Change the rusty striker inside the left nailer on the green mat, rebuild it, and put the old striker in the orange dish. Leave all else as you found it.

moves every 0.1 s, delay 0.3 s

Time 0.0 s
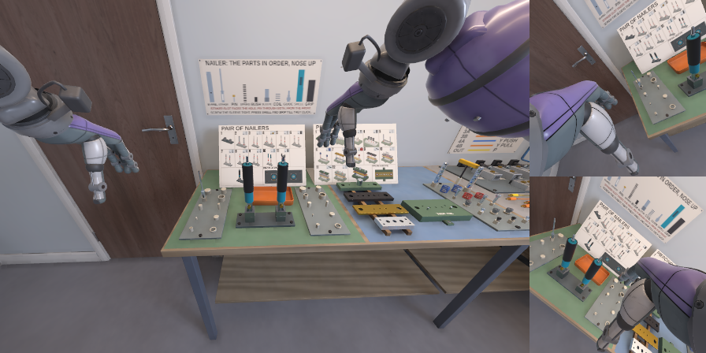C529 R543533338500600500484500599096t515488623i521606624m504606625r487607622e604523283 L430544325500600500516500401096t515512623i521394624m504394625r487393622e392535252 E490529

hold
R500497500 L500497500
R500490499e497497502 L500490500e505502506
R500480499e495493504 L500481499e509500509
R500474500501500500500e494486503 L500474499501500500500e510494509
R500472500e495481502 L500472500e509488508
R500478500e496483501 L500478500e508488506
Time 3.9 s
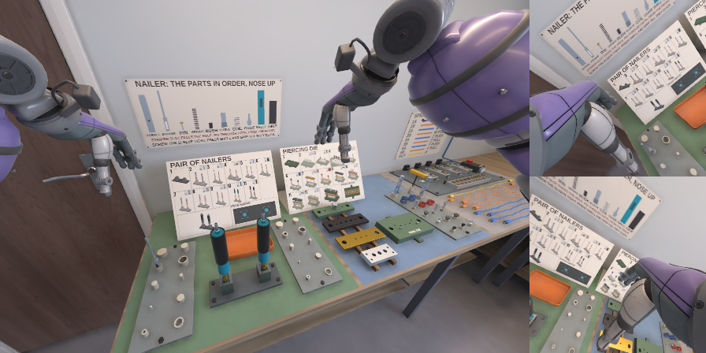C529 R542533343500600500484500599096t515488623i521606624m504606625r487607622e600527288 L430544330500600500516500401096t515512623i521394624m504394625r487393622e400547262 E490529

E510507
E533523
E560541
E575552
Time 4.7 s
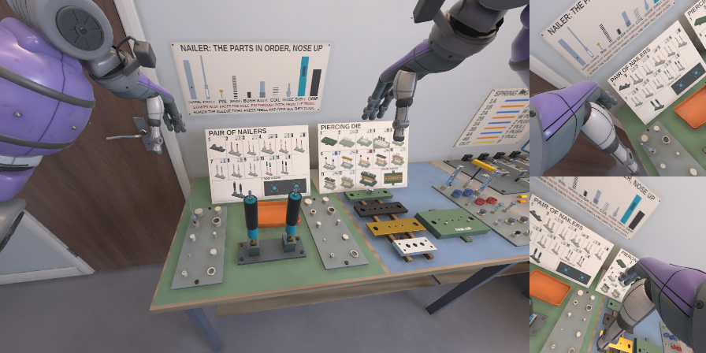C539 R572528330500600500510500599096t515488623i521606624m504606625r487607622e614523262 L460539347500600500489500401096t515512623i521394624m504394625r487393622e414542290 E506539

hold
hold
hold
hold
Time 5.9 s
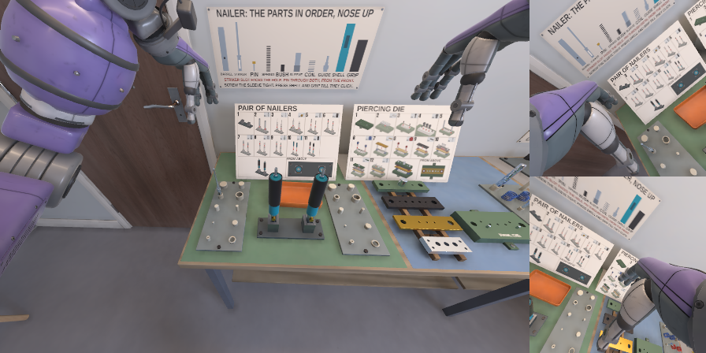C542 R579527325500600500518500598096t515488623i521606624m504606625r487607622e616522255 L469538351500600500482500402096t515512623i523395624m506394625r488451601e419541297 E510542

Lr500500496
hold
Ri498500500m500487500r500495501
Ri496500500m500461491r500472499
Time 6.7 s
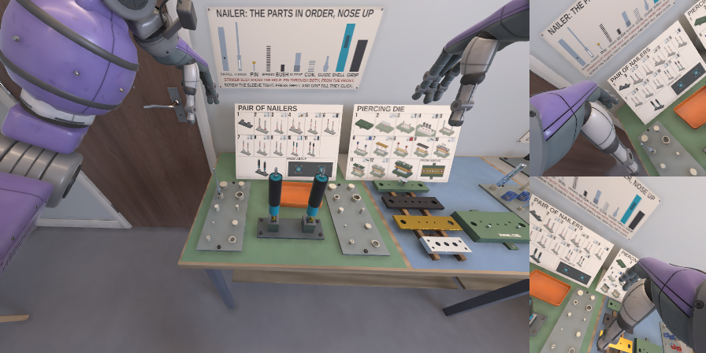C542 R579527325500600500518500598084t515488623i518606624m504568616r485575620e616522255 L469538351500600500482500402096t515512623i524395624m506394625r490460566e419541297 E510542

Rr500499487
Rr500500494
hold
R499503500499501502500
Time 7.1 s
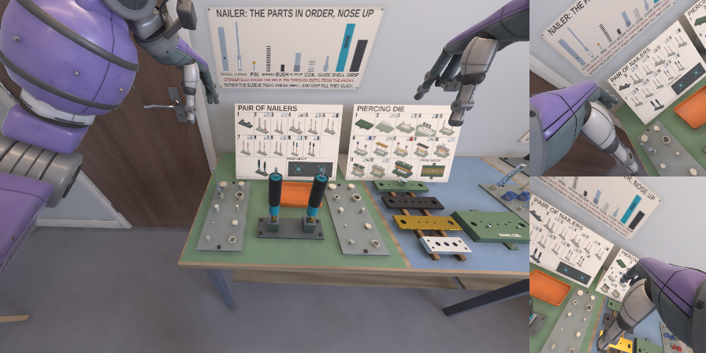C542 R579527325500600500518500598072t515488623i516605624m506544575r490540569e616522255 L469538351500600500482500402096t515512623i524395624m506394625r490460566e419541297 E510542

R498507499498503505500
R496513498497505509500
R494519496495508514500
R492524494493511518500e507509490
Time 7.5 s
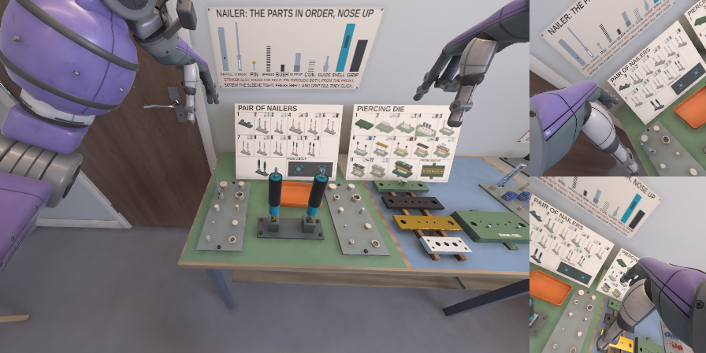C542 R579528325497600499519502598072t515488623i516605624m506544575r490540566e616522255 L469538351500600500482500402096t515512623i524395624m506394625r490460566e419541297 E510542

R491528492491514522500
R489529490488517525500
R488531488485521528500
R487533486481525530500e509515483
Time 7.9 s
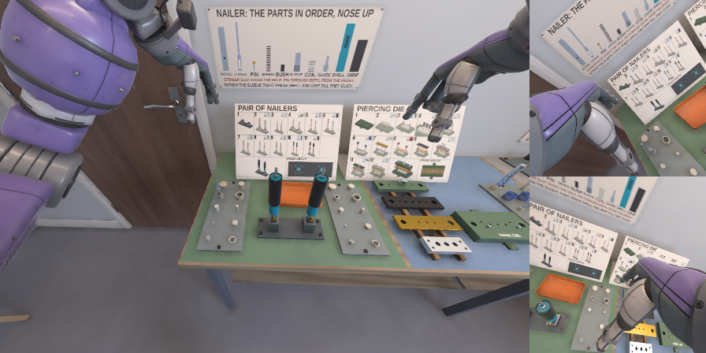C542 R575538323472596492532517593072t515488623i516605624m506544575r490540566e619527251 L469538351500600500482500402096t515512623i524395624m506394625r490460566e419541297 E510542

R487532484478528531500
R487530482475531532500
R489528481471534532500
R491526481467536531500
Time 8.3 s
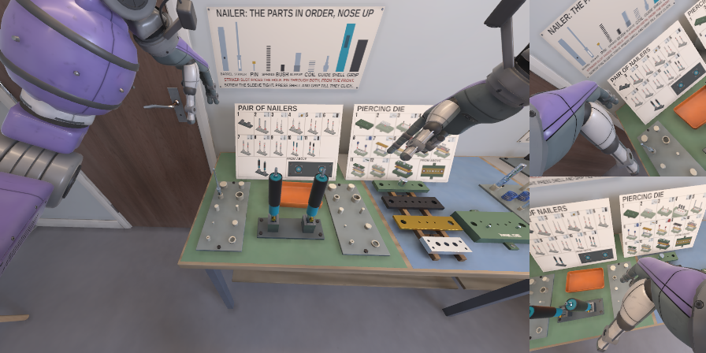C542 R568550317432572487545555570072t515488623i516605624m506544575r490540566e622533244 L469538351500600500482500402096t515512623i524395624m506394625r490460566e419541297 E510542

R493524482464537529500
R496522482462537527500
R498521482458537526500
R500520482457535524500
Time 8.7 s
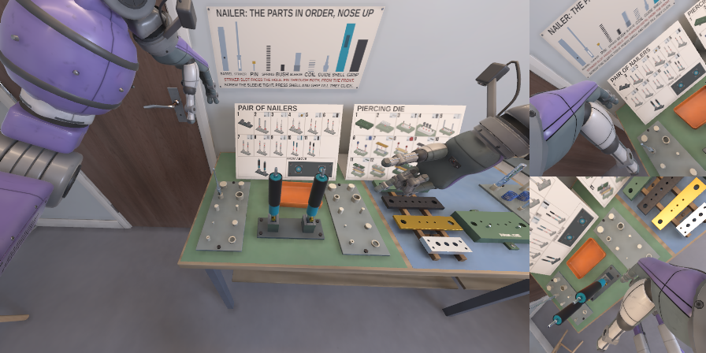C542 R562559310406533507533593513072t515488623i516606624m506544575r490540566e625539234 L469538351500600500482500402096t515512623i524395624m506394625r490460566e419541297 E510542

R501518483457533522500
R503516483457532520500
R503515484458530518500
R503514485460526516500e502500481
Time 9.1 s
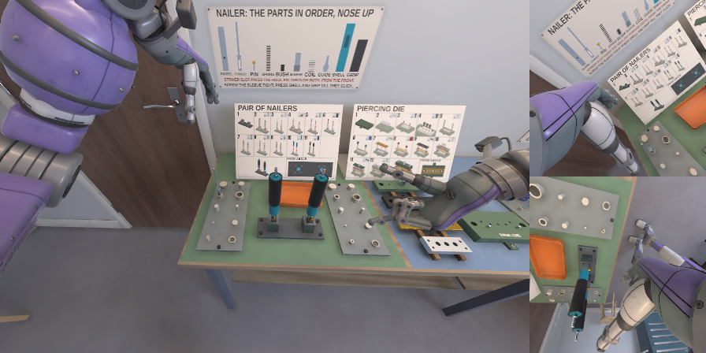C542 R562567304411514543489586449072t515488623i516606624m506544575r490540566e627541224 L469538351500600500482500402096t515512623i524395624m506394625r490460566e419541297 E510542

R504512487464522515500e501500485
R504510488467520513500e501497486
R503508490472516511500e501497488
R502506491476513509500
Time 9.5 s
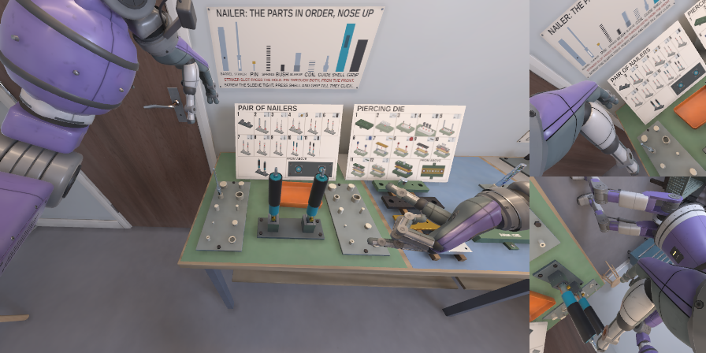C542 R564573298428526564447539425072t515488623i516606624m506544575r490540566e628540216 L469538351500600500482500402096t515512623i524395624m506394625r490460566e419541297 E510542

R502505493482510507500
R501503496489506504500
R501502498494503502500
hold
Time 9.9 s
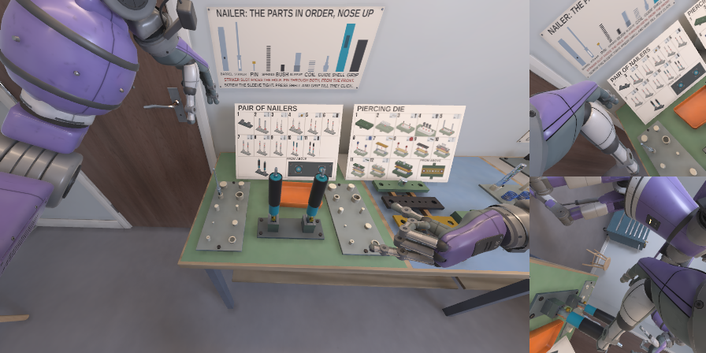C542 R566576295437540567429505430072t515488623i516606624m506544575r490540566e629539212 L469538351500600500482500402096t515512623i524395624m506394625r490460566e419541297 E510542

hold
hold
R494503501501502500500t500505501i500496501 L503501498500502500500t500495501i500508501m500505500
R486506502501504500500t500510501i499490501 L507503496500505500500t500490501i500514501m500511500e496498498
R473512504501508501500t500512501i500489501 L513505493500510500500t500489501i500514501m500512500e492497496
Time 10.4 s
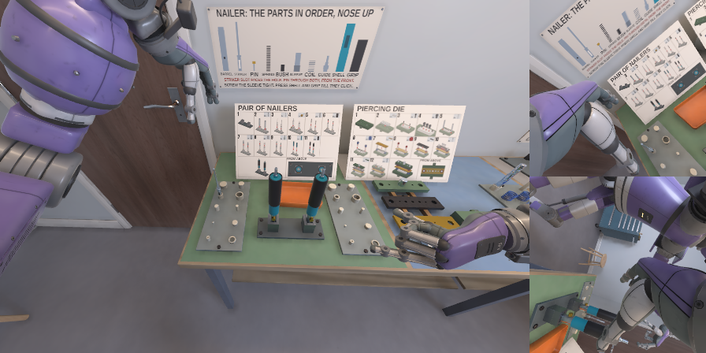C542 R566577294438542566427500432072t515488623i516606624m506544575r490540566e629539212 L469538351500600500482500402096t515512623i524395624m506394625r490460566e419541297 E510542

R462517507502511501500t500513500i500487500 L517506490501514499500t500487500i500512500m500512500e491496495
R454522508503514501500t500512500i500487500 L521508488501517499500t500488500i500510500m500512500e493499496
R451524508503515501500t500513500i500487500 L523509486500519499500t500489500i500504500m500511500e497502498
R451523508502515501500t500514500i500487500 L522509486500518499500i500504500m500505500
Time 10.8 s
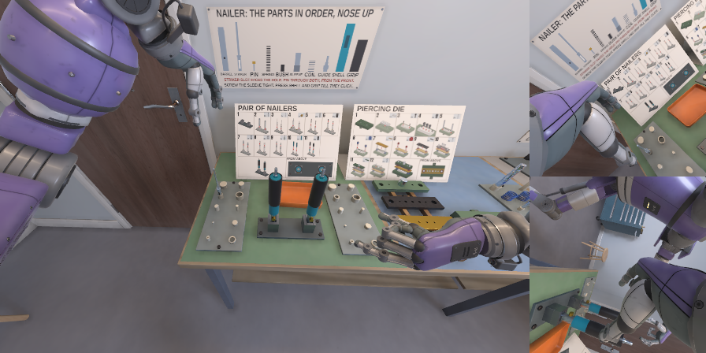C542 R558581296444541572422500438056t515499624i515595625m506544575r490540566e628540212 L473539349500600500472500404080t515502624i524409626m506405625r490460566e417540297 E510542

R453522508502515501500t500513500i500488500 L522509487500517499500t500498500i500501500
R463515506502512501500t500507500m500500499 L517507491500514499500t501482498i499510499m500507498r500499498
R475508503502508501500t500497500i499500500 L512504494500510499500t500499500i500501500m500501500r500499500
R481503502502505502500t499500500i500499500 L508503495500507499500m500501500
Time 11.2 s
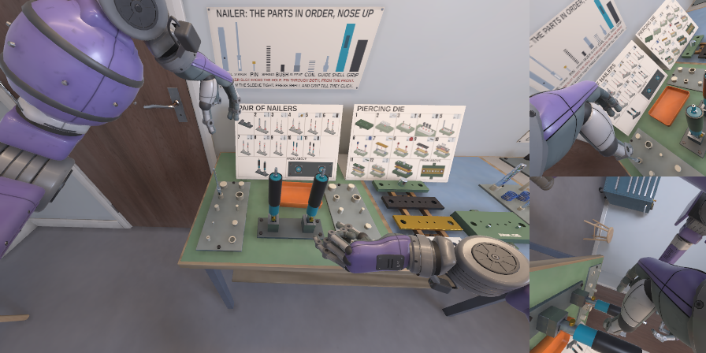C542 R537591301462538584409501458029t515516624i515576625m506544575r490540566e626551220 L483543342501600501446502416059t515490624i524417626m506416625r490460566e416542296 E510542

R483504501501504502500t501507499i501492499e495473541 L507503495500505500500r500500501
R489506502500505500500t502532491i504469490m500500498r500500498e492470542 L507503496500505500500
R493507503500505499500t500502500i499500500m500500501r499500500e491479533 L507503497500506500500
R490508503501506499500t499494501i499509502r500500501e488493529 L509503495500507499500
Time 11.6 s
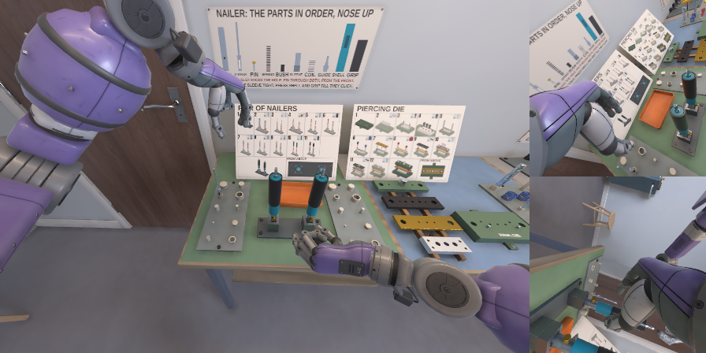C542 R527594302469535588406499467024t515519624i515572625m506544574r490540566e624545235 L487545340502600501437502423054t515488624i524418626m506418625r490459566e417543296 E510542

R478513508501511500500t499485504r500500501e478510540 L515505491501511499500
R468518515500516500500e465523551 L520508488501516499500
R466520522500518499500e457528552 L524510487501519500500
R471517524500517499500e458525542 L524509487500519500500
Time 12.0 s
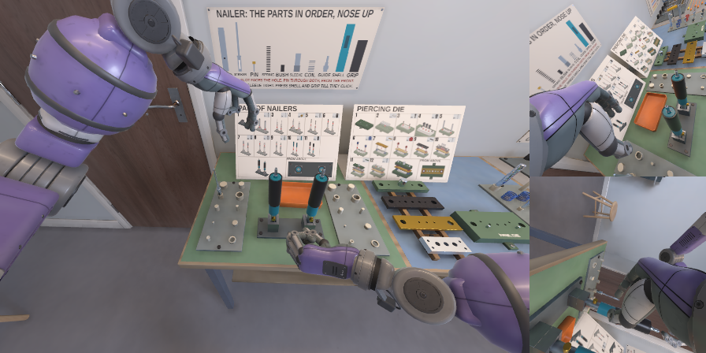C542 R523597304478533592403500477019t515523624i515571625m506544574r490540566e619541249 L492547338503600501428503430056t515489624i524418626m506418625r490459566e419545297 E510542

R480513518500513500500e467519528 L525509486500520499500
R488507511500508500500e480513515 L524509485500520499500
R495502505500504500500e492506505 L523509486501518499500
Re498502501 L521508488501516499500
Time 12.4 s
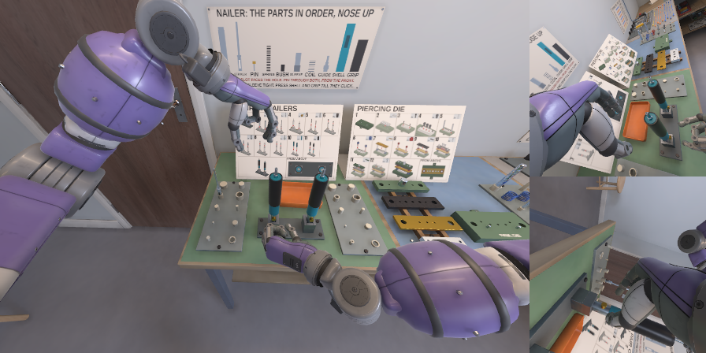C542 R512604313500534594400501500022t515521624i515572625m506544575r490540566e603551267 L502550332503600501412504453056t515489624i524418626m506418625r490459566e424548298 E510542

L515505492500512499500
L509504494500508500500
L504502497
R500500500
